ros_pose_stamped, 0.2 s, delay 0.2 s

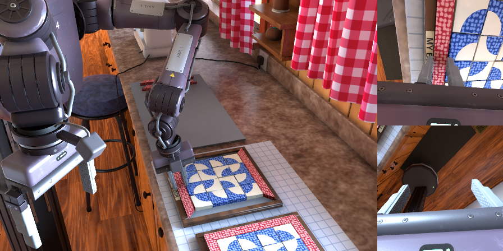R 468 -337 360, 0 0 -100, 0 -100 0, 110. L 412 122 39, 13 12 -98, 74 65 17, 22. Base. Camera 826 -625 762, -39 76 -53, 90 44 -2
right_pose: {position: {x: 0.4681, y: -0.3370, z: 0.3604}, orientation: {x: -1.000, y: 0.000, z: 0.001, w: 0.001}}
right_gripper: {position: 0.1100}
left_pose: {position: {x: 0.4118, y: 0.1216, z: 0.0392}, orientation: {x: 0.409, y: 0.908, z: 0.081, w: 0.033}}
left_gripper: {position: 0.0224}
base: {forward: 0.0000, left: 0.0000, turn_left: 0.000}

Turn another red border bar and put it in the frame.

right_pose: {position: {x: 0.4682, y: -0.3369, z: 0.3603}, orientation: {x: -1.000, y: 0.000, z: 0.001, w: 0.001}}
left_pose: {position: {x: 0.4118, y: 0.1212, z: 0.0385}, orientation: {x: 0.409, y: 0.908, z: 0.081, w: 0.033}}
left_gripper: {position: 0.0404}
base: {forward: -0.0001, left: 0.0001, turn_left: 0.000}
